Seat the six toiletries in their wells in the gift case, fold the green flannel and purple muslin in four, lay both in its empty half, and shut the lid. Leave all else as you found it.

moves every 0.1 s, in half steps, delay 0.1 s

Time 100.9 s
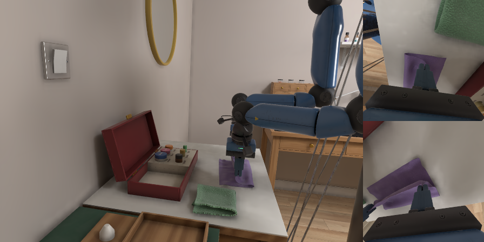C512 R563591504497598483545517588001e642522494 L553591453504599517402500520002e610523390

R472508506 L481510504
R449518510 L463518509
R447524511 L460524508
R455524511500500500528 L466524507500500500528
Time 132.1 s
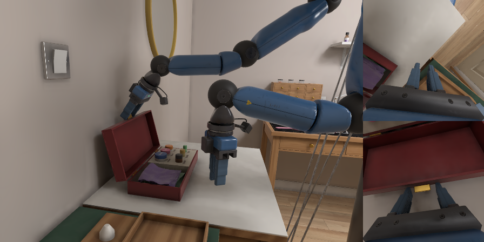C512 R449546481444582512478500402060e560485485 L526574403500600500530500405021e605523392

R502502500500500500476
hold
hold
R500502498
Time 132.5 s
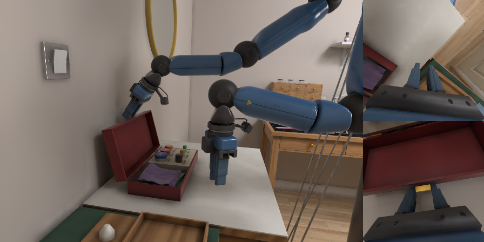C512 R449546481444582512478500402040e560485485 L526574403500600500530500405021e605523392

hold
R500502498500500500492 L500500500
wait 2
R517496495
R535490491502500502500
R550486486501500504500
R561488484501498504500
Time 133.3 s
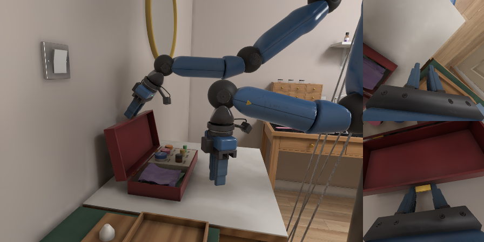C512 R452545480443581513478500402040e565492485 L525574403500600500530500405021e605523392

R567492484501498504500
R571496482501500506500
R577504482503500507500
R580510480503500507500
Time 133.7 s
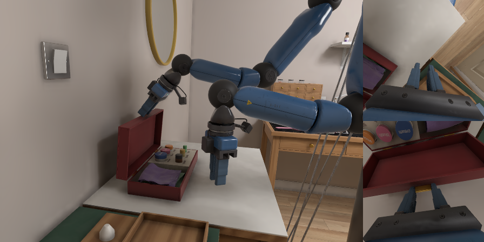C512 R467543477438577514478500402040e581506486 L526574403500600500530500405021e605523392

R584520479501500506500
R584528479503498507500
R580538480502500509500
R576546481502500509500
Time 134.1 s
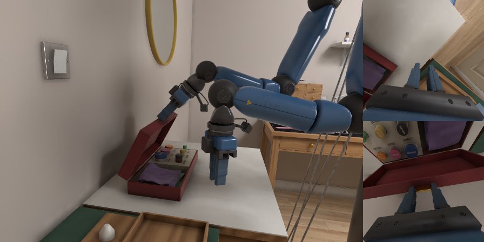C512 R485546473433573515479500402040e600516487 L526574403500600500530500405021e605523392

R571554482502500509500
R567560484502500509500
R558564486502500509500
R550566488502500509500
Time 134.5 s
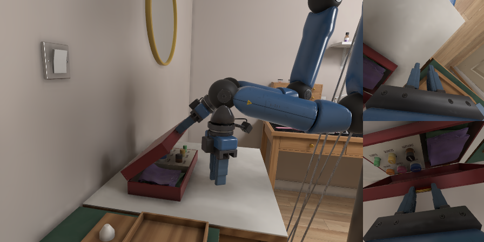C512 R501557470428568516478500402040e617521490 L526574403500600500530500405021e605523392

R541568490503500507500
R535568491503500507500
R526564493501500506500
R520558494501500504500
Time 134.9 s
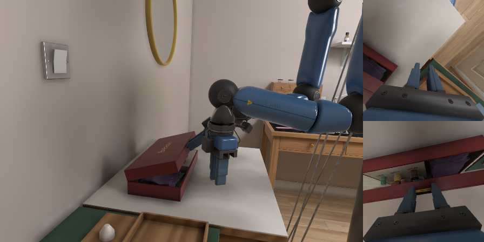C512 R510572467424562517478500402040e625523493 L526574403500600500530500405021e605523392

R513548497501500504500
R511540496
R507522497
R502508498500500500500
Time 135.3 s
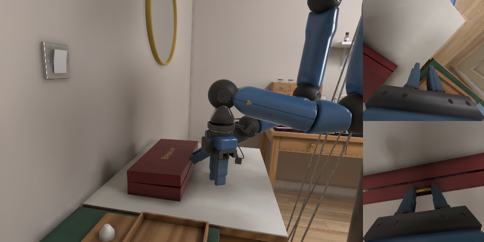C512 R513584467421559517478500402040e626523493 L526574403500600500530500405021e605523392

hold
hold
R502504498500500498516
hold
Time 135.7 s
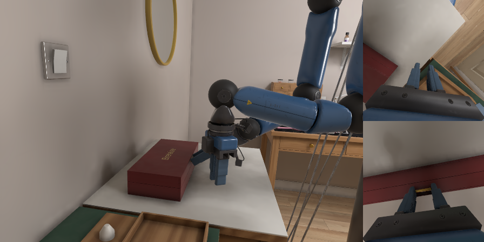C512 R514584467421558518478500402040e626523493 L526574403500600500530500405021e605523392

hold
hold
hold
hold
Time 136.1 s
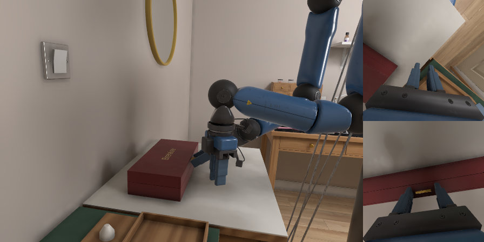C512 R514585466421559518478500402056e626523493 L526574402500600500530500405021e605523392

R503494503
R522478503
R546462504500500500509
R561450519
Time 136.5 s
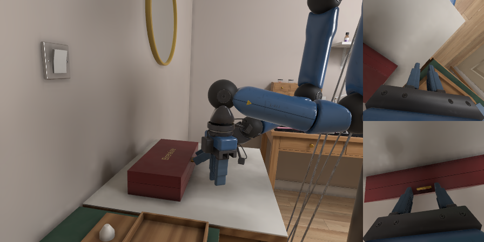C512 R517582467421559518478500402056e628523494 L526574403500600500530500405021e605523392

R566444535500500500519
R563446548
R557450557500500500519
R546458553
